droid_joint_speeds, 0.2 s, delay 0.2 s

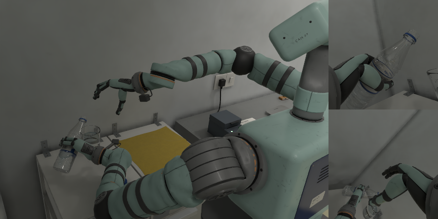R joints 108 11 -79 78 -151 58 -117, 482 263 311, 30 34 -89, 71 54 44, 71, tips 12 -2 105, 18 81 105, 3 80 106. L joints 36 33 -43 73 100 95 -75, 626 356 96, 83 37 -41, -7 -67 -74, 34, tips 14 -17 104, 17 -67 105, 2 -60 107. Torso joints 325. Camera -254 575 708, 72 -52 -46, -55 -83 7

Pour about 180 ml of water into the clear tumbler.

[0.00, 0.00, 0.00, 0.00, 0.00, 0.00, 0.00, 0.13, 0.000, 0.000, 0.000, 0.000, 0.000, 0.000, 0.000, 0.000, 0.000, -0.04, 0.01, -0.02, 0.19, -0.02, 0.13, -0.06, 0.77, 0.000, 0.000, 0.000, 0.000, 0.000, 0.000, 0.000, 0.000, 0.000, -0.001]
